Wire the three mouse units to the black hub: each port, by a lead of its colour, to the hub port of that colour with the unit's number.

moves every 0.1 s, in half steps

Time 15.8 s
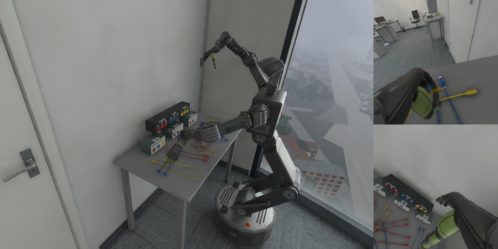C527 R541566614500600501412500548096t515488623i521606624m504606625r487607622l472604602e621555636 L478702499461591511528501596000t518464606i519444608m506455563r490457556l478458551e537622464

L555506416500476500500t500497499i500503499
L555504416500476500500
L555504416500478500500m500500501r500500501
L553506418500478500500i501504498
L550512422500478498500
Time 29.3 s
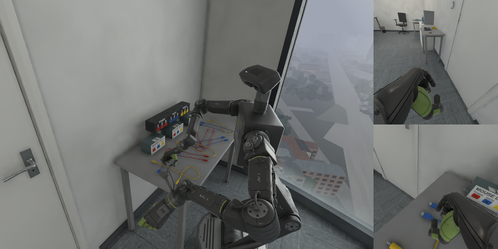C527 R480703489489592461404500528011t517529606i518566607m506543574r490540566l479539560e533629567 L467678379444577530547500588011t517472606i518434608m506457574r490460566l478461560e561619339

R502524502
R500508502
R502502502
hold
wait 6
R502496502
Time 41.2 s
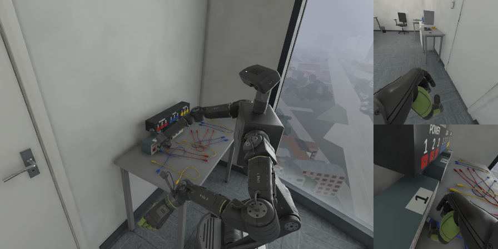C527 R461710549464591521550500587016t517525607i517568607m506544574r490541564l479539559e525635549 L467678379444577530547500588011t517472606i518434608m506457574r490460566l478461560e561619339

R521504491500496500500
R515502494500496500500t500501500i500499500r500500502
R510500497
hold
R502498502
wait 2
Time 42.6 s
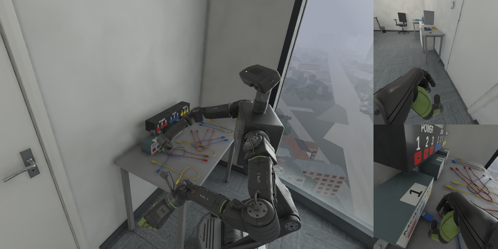C527 R463709544465591522553500585014t517527607i517567608m506544575r490541566l479539560e525635547 L467678379444577530547500588011t517472606i518434608m506457574r490460566l478461560e561619339

R500492488498508500500
hold
hold
R502498502
hold
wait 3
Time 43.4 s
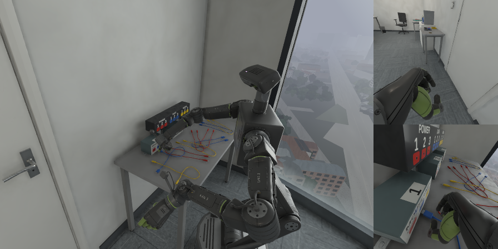C527 R463708542466591522556500583014t517527607i517567608m506544575r490541566l479539560e524635545 L467678379444577530547500588011t517472606i518434608m506457574r490460566l478461560e561619339

R499502508500502500500
R494508515500506502500
R489518522500510502500
R487526526500510500500
R491528519500506500500
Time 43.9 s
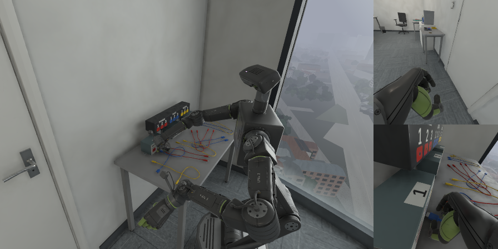C527 R460713547468591525561500579014t517527607i517567608m506544575r490541566l479539560e524638540 L467678379444577530547500588011t517472606i518434608m506457574r490460566l478461560e561619339

R497524508
R502518502502502500500
R502510502
hold
R505504503
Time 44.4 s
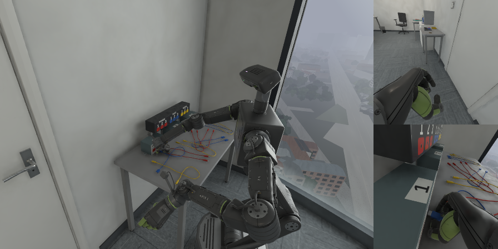C527 R460716547468591526562500578013t518528606i517567607m506544575r490541566l479539560e524641535 L467678379443577530547500588011t517472606i518434608m506457574r490460566l478461560e561619339

hold
Rt499499501
Rt500503501i501495501
hold
Rt500504500
Ri500495500
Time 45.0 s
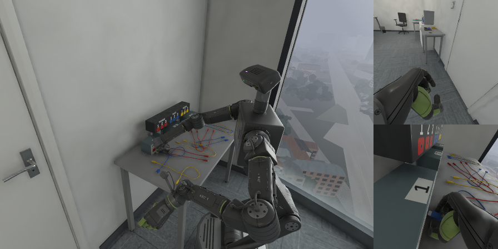C527 R459716548468591526562500578008t518530606i518562608m506544575r490541566l479539560e524641535 L467678379444577530547500588011t517472606i518434608m506457574r490460566l478461560e561619339

R504502501t499503500i500495500
Ri500495500
Rt500500499i500499499m500500499
Rt500503498i501496497m500500497r500500498l500500498
Rt500507497i501493496r500500497l501500497
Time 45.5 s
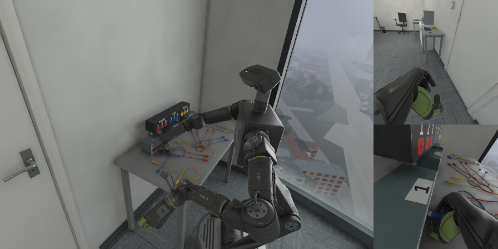C527 R460716548468591526562500578006t518531606i518560607m506544574r490541566l479539560e524641535 L467678379444577530547500588011t517472606i518434608m506457574r490460566l478461560e561619339

Rm500500497
Rt500508497i501491496m500500497r500500497l501501497
Ri502491496m500500497r500500497
Rm500500497l500500498
Rm500500497r500500497l500500498
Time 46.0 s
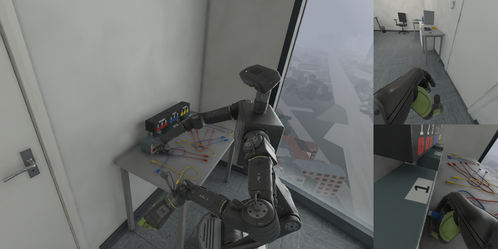C527 R460716548468591526562499578005t518532606i519560608m507544569r490540561l479540555e524641535 L467678379444577530547500588011t517472606i518434608m506457574r490460566l478461560e561619339

hold
R504498501m500500497r500501497l500501498
R506490501
R512476498t500506497i501492496m500500497r500501498l500501498
R518460496500498502500t500503498i500494497r500501498l500501498
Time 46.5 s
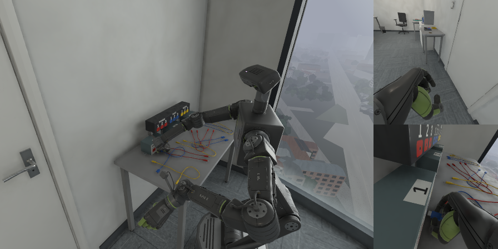C527 R461714547468591526562499578004t518533606i519560608m507544565r490541558l479541553e524640539 L467678379444577530547500588011t517472606i518434608m506457574r490460566l478461560e561619339

R531450490500492500500t500502499i500495498m500501498
R541450488498484500500r499501499
R532480496498480500500t500504498i501494497
R515512506500480498500i501493496
R501520508500486498500i501494497r500501500
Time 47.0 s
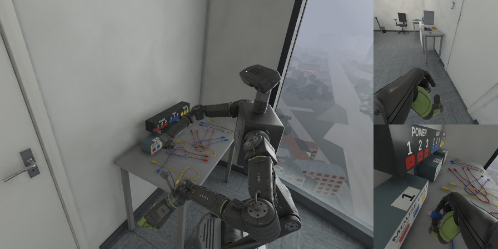C527 R467708546464591521551500586005t518532606i518560608m507545563r490542556l478542551e526634553 L467678379443577530547500588011t517472606i518434608m506457574r490460566l478461560e561619339

R493512507t500502499i501495498
R495506505m500500501
Rr500500501l500500501
hold
hold
hold
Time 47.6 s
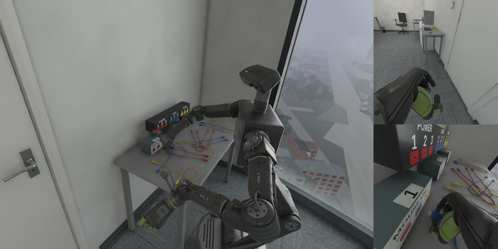C527 R466710546464591520548500587005t518532606i518560608m507545564r490543557l478542552e527635553 L467678379444577530547500588011t517472606i518434608m506457574r490460566l478461560e561619339

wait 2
R499498504
R493498507500502500500
R483498508
R479498511500504500500
R481498511
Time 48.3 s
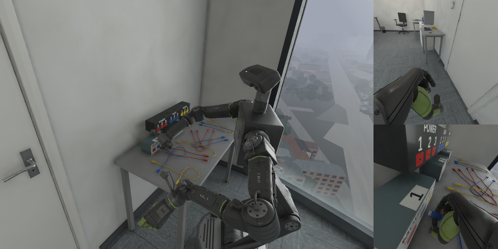C527 R463710548465591521550500587005t518532606i518560608m507545564r490543557l478542552e526635550 L467678379444577530547500588011t517472606i518434608m506457574r490460566l478461560e561619339

R485498510
R489498508
R493498507500500502500
R497498506
hold
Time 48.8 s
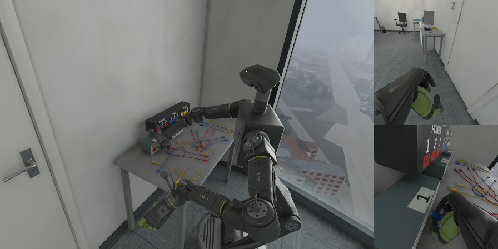C527 R459710549465591521551500586005t518532606i518560608m507545564r490543557l478542552e525635548 L467678379444577530547500588011t517472606i518434608m506457574r490460566l478461560e561619339

Rt500503498i501494497l501500500
Rt500504498r500500499l501500499
Rt500505497i501493496m500500499
Rt500506497i501492496l500500499
Rt501507496i502491495
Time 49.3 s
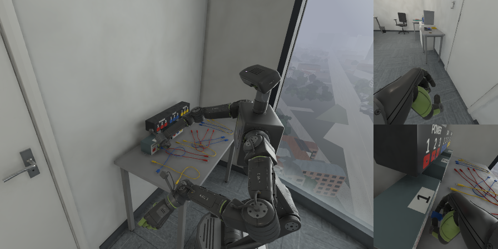C527 R459710550464591521550500586005t517532606i518560608m507545563r490543556l478542551e525635548 L467678379444577530547500588011t517472606i518434608m506457574r490460566l478461560e561619339

Rr500501499
Rt501511494i502487493m500500501r500501500
R499496504t502519489i504480487r500500501l501500501
Rt503524485i506476483r500500501
R499496504500504500500
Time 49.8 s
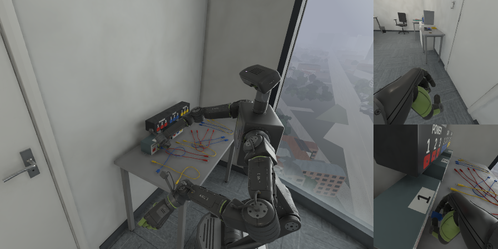C527 R459710550465591521550500586005t517533606i518560608m507545564r490543557l478542552e525635548 L467678379444577530547500588011t517472606i518434608m506457574r490460566l478461560e561619339

R497496506500506500500t504525484i506475482m500500499r500500499l500500499
R493496509
R489496512500504502500
R489496512
R491496511
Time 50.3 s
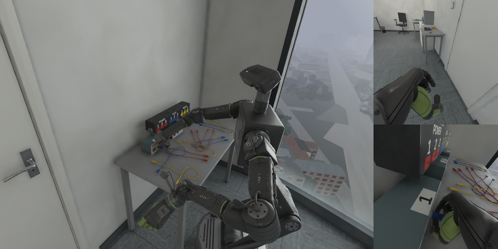C527 R458709550465591522554500584005t516533606i518560609m507545563r490543556l478542551e524636545 L467678379443577530547500588011t517472606i518434608m506457574r490460566l478461560e561619339

hold
R497496508
hold
hold
R503496506t504516491i504482489
R507494505t501504498i501495498
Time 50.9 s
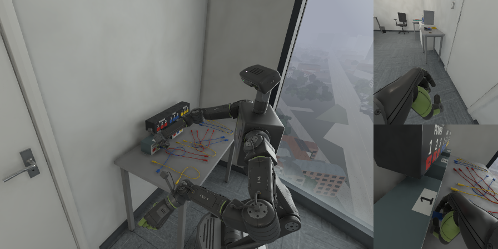C527 R458710550465591522553500584004t515534606i518560609m507545563r490543556l478542551e524636545 L467678379444577530547500588011t517472606i518434608m506457574r490460566l478461560e561619339

Rt500498500i500501500
R506496503t500496501i500504500
R510498501500500500500t500493499i499508499m500500501r500500501l500500501
R514500496500496500500t501492500i499508499m500499505r500499502l500499504
R519502491498494500500i499504499m500498507r500498506l500499503
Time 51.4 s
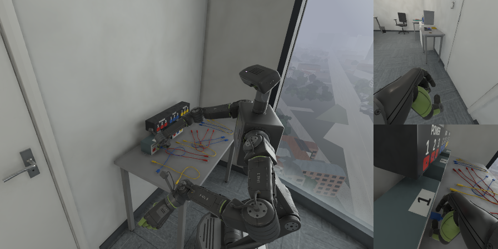C527 R459709550465591522553500585014t515527606i517567609m507544564r490542557l478541552e525635547 L467678379444577530547500588011t517472606i518434608m506457574r490460566l478461560e561619339

R523502489498492498500t502500500m500498508r500499504l501498505
R521500491500494498500m500500506l500499503
R517500494500496500500m500501504r500500502l500500503
R510500497t500501500l500500502
Rr500500502
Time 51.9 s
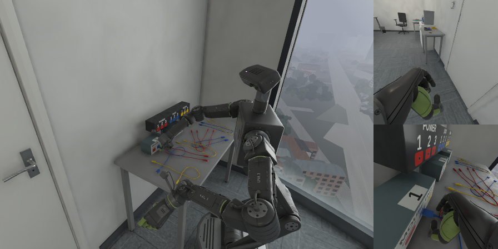C527 R464710548464591520549500587014t517526606i517568608m507544573r490541562l478540557e526635552 L467678379444577530547500588011t517472606i518434608m506457574r490460566l478461560e561619339

Rm500500501r500500502l501500502
Rr500500502
Rr500500502l501500501
Rl500499501
Rr500499501
Rr500499501
R502498502
hold
Rt501505500i501495499
R502500500
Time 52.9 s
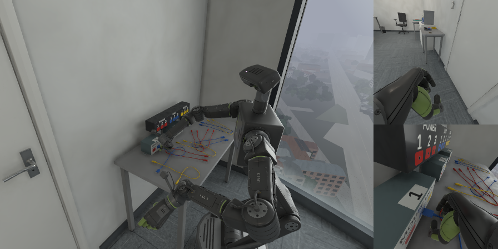C527 R464710548464591520549500587013t517527606i517567608m507544574r490540566l478539560e526635552 L467678379444577530547500588011t517472606i518434608m506457574r490460566l478461560e561619339

R500502498500498500500i501495500
Rt500502500i501495500
Ri500495500
Rt499501500i500495500
Rt500503500i500495500
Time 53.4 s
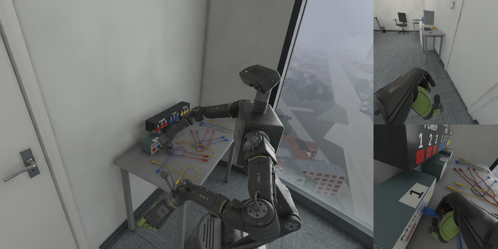C527 R463711547464591520548500588004t518532606i518559608m507544574r490540566l478539560e526635551 L467678379444577530547500588011t517472606i518434608m506457574r490460566l478461560e561619339

Rt500504500i501495500
Rt500504500i501495500
R500496502t500503500i501495500
R498496500t500503500i500499500
R496494501t501504497i501495497m500500499r500500499l501500499
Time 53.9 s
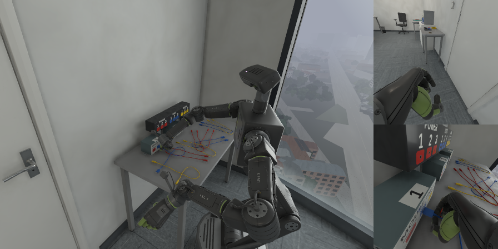C527 R463711547464591520548500588000t517536607i519554609m507544574r490540566l478539560e526635551 L467678379444577530547500588011t517472606i518434608m506457574r490460566l478461560e561619339

R492492503t501510494i502489493m500500497r500500497l501500497
R489492510t502516490i503483489
R486492514i503483489m500500497r500500497
R482490517m500500497r500500497l501500497
R478488519m500500497
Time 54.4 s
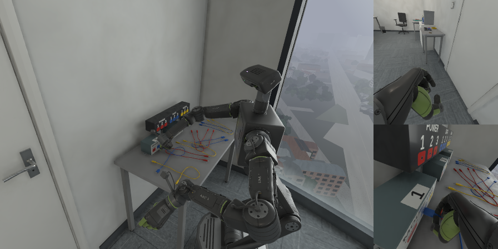C527 R463710548465592519548500588000t517538605i519553607m507544570r490540562l479539556e526635550 L467678379443577530547500588011t517472606i518434608m506457574r490460566l478461560e561619339

R478490519m500500497r500500497
Rm500500497r500500497l500500498
R478494519m500500497l500500498
hold
Rm500500497r499501498l500501499
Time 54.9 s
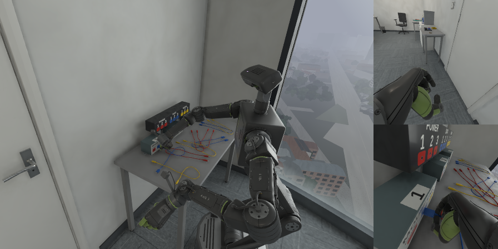C527 R463710548465592520548500588000t516538605i519553607m507544566r491540558l479539553e526635550 L468678379443577530547500588011t517472606i518434608m506457574r490460566l478461560e561619339

R478490515
R478488515
Rm500501499r500501499l500501499
hold
hold
R478492515r500502499l500501499
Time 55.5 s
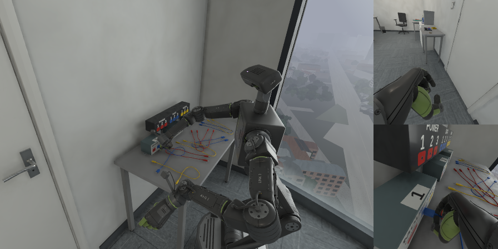C527 R463710548465592520548500588000t516538605i519553607m507545563r490541557l478541552e526635550 L468678379443577530547500588011t517472606i518434608m506457574r490460566l478461560e560619339

R476494515
hold
R474492514
R474488514
R474484514
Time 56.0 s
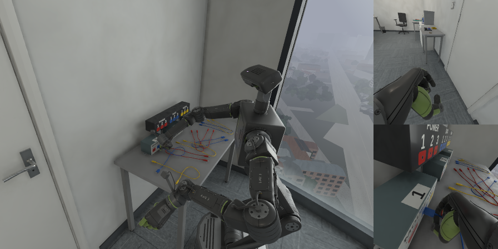C527 R462710548465592520548500587000t516538605i519553607m507545563r490543556l478542551e525636549 L468678379443577530547500588011t517472606i518434608m506457574r490460566l478461560e560619339

hold
hold
R476488515
R476490515
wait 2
R491492511t503512493i503486491r500500501l500500501
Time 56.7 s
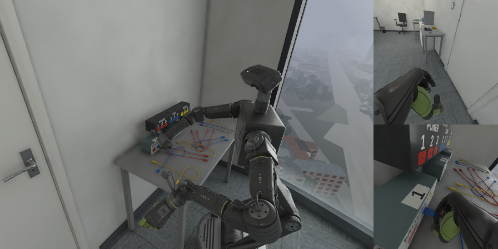C527 R462710548465591520548500587000t516538605i519553607m507545563r490543556l478542551e525635549 L468678379443577530547500588011t517472606i518434608m506457574r490460566l478461560e561619339

R503494506t502504497i501496496m500499504r500499504l501499503
R505496505t501494501i499508499m499500506r500498508l501498507
R505494503t501490503i498513500m499499509r500499506l500498505
R508492501t500489504i498514501r500499503l500499503
R515490494t501492502m500500505r500500502l500500502
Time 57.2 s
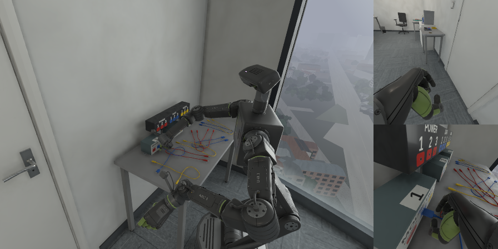C527 R464710548464591520548500588011t517528608i517566607m506543572r490541563l478539557e526635552 L467678379444577530547500588011t517472606i518434608m506457574r490460566l478461560e561619339

R526486486t500498499i499502500
R540480480500502498500i500499500m500500502r500500502
R556470482r500500502l501500501
R569462490500498500500
R574472524500496500500t500501500r500499501l500500501
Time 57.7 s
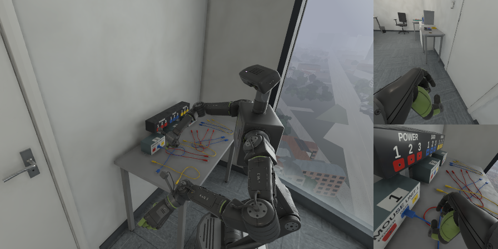C527 R477703545464591519547500588012t517528606i517566608m506543574r490541566l479539559e529631560 L467678379444577530547500588011t517472606i518434608m506457574r490460566l478461560e561619339

R572486557500496500500
R567494574500494500500
R563498578500494500500
R563500578500494500500
R563498578500494500500
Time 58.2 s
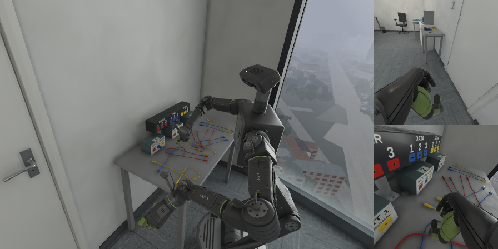C527 R495702565463591517542500591012t517528607i517566608m506543574r490540566l478539559e544626581 L467678379444577530547500588011t517472606i518434608m506457574r490460566l478461560e561619339

R563498578500494500500
R561500576500494500500
R551510566500494500500
R541518551500496500500
R524520529500498500500
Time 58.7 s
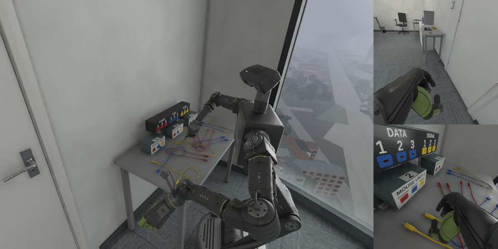C527 R507705583462591515538500593012t517528607i517566608m506543574r490540566l478539559e562623594 L467678379444577530547500588011t517472606i518434608m506457574r490460566l478461560e561619339

R510516511
R502508502
hold
R502498500
hold
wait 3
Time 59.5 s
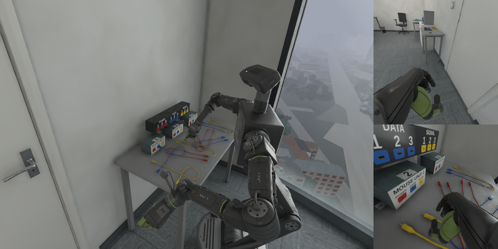C527 R508706583462591515538500593012t517528607i517566608m506543574r490540566l478539559e563624595 L467678379444577530547500588011t517472606i518434608m506457574r490460566l478461560e561619339

R497506505t500501499i500498499
R493514509t501506498i501494498m500500498r500501498l501500498
R486526516t500503499i500497499m500500499r499500500l501500500
R482534519500502500500t501507498i501493498m500500497r500501498l501500498
R488534514t500499500i500499500m500500501r500500501l500500501
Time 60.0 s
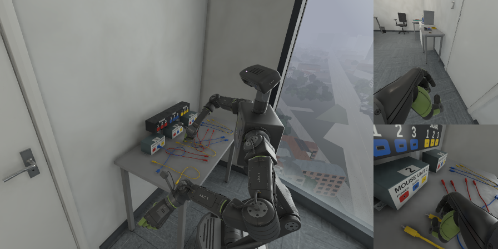C527 R504713587462591516539500592003t518534605i518561606m506543572r490540565l479539558e560626593 L467678379444577530547500588011t517472606i518434608m506457574r490460566l478461560e561619339

R497528506t500497501i500502501
R502520502i499504502
R502512500
hold
hold
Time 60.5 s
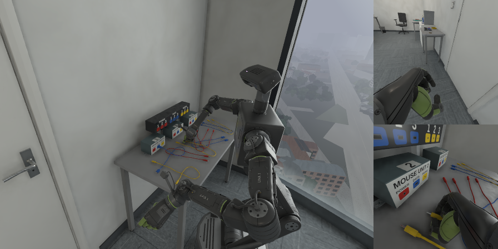C527 R504716587462591516539500592007t518531605i518563607m506543574r490540566l479539559e559628592 L467678379443577530547500588011t517472606i518434608m506457574r490460566l478461560e561619339

R502506500t500498502
Rt499498502
Rt499503502i500496501
R502504500
Rt500503501
Rt500503500i501495500
Ri501495500
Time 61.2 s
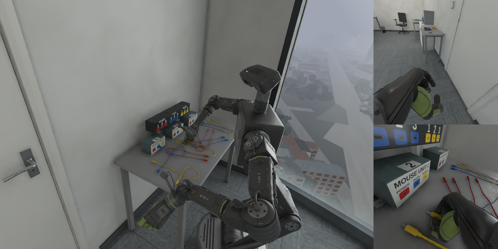C527 R504716587462591516539500592002t518534606i518559608m506543574r490540566l479539559e559628592 L467678379444577530547500588011t517472606i518434608m506457574r490460566l478461560e561619339

Rt499502500
Rt499499500i500499500
Rt499502498i500497498m500500499r500500498l500500499
Rt500506496i501494496m500500497r500500497l500500497
Rt500507497l501500497
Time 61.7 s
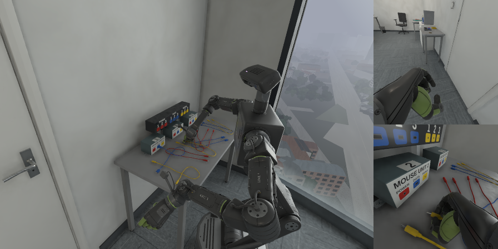C527 R504717587462591516539500592000t518535605i519556607m506543573r490540564l479539558e559629592 L467678379444577530547500588011t517472606i518434608m506457574r490460566l478461560e561619339

Rt500508497i501493497m500500497r500500497
Rm500500497r500500497l501501498
Rm500500497l500500498
Rm500500497r500500497l500500498
Rm500500497l500500498
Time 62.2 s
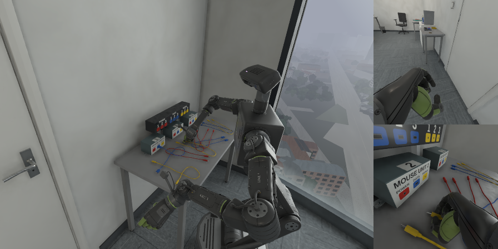C527 R504717587462591516539500592000t518536605i519556607m506543568r490540560l479540555e559629592 L467678379444577530547500588011t517472606i518434608m506457574r490460566l478461560e561619339

R504498501m500500497r500501497l500501498
R504490501
R504474501502500502500t501506498i501494498m500501497l500501498
R502454502503500506500t501503499i501496499r499501498
R498428498506500513500t501502499i501497499r499501499l500501499
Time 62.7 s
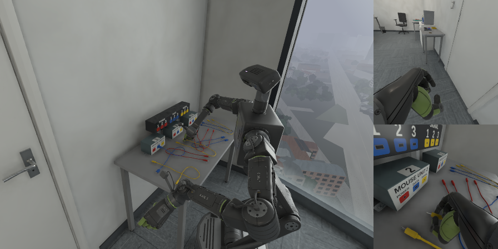C527 R504711587461590517539500592000t518535606i519556608m506544564r490541557l478541552e561626593 L467678379444577530547500588011t517472606i518434608m506457574r490460566l478461560e561619339

R493408493511502521500r499502499
R490398489511502525500t500503499m500500501r500501500
R490398489511502525500t500505498i500496497m500501500
R488400486511502525500i500495497
R483404476508502525500t501506497i501494497r500501499
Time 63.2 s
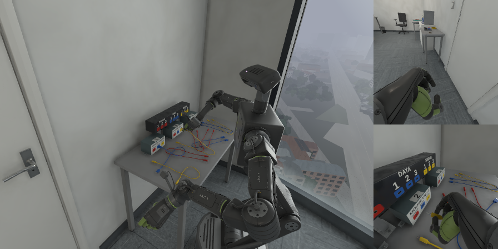C527 R501684585442578525540500592000t518535606i519556607m506545563r490542557l478542551e566619597 L467678379444577530547500588011t517472606i518434608m506457574r490460566l478461560e561619339

R474420457501504520500t501507497i501494497e475480491
R463442438492508515500t501508496i501493496e446484477
R455480423483508508500e429482467
R453514420476508499500t501506498i501494498m500500499l500500499e426492460
R452540430475506493500t501505498i501495498
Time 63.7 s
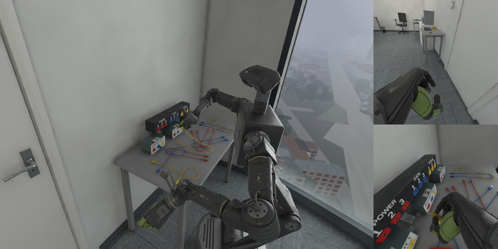C527 R491674567436574521545514588000t518536606i519556608m506545563r490543556l478542551e552615590 L467678379444577530547500588011t517472606i518434608m506457574r490460566l478461560e561620339

R454562444476502489500t501506498
R457578464480500487500t501507497i501494496
R459586479484498486500i501493496
R461590493486496486500t502509496i502492495
R466588501488494486500t501509496
